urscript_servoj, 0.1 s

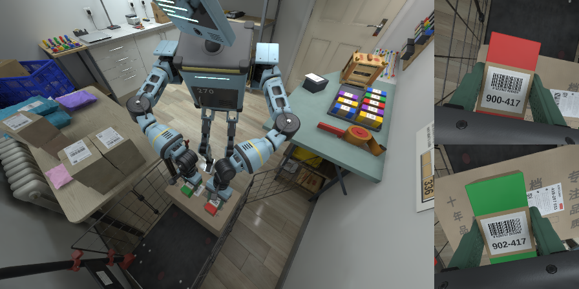R joints 109 10 -106 71 82 -70 89, 570 -46 759, 8 -4 -100, -41 -91 0, 51. L joints 101 22 -94 75 -116 56 -145, 640 87 763, 36 -17 -92, -43 -90 0, 51. Torso joints 398. Base. Camera 876 152 1490, -63 -12 -77, -17 99 -2
servoj([1.8990, 0.1705, -1.8569, 1.2351, 1.4309, -1.2298, 1.5537]) # right
rq_move(137) # right
servoj([1.7557, 0.3836, -1.6391, 1.3057, -2.0288, 0.9848, -2.5292]) # left
rq_move(137) # left
set_torso([0.398])
set_base([0.000, 0.000, 0.0000])

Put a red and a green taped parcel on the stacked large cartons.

servoj([1.8090, 0.1274, -1.8899, 1.1258, 1.3907, -1.1519, 1.5228]) # right
rq_move(144) # right
servoj([1.6758, 0.3370, -1.6636, 1.1928, -2.0677, 0.8918, -2.5533]) # left
rq_move(146) # left
set_base([0.000, 0.000, 0.0002])
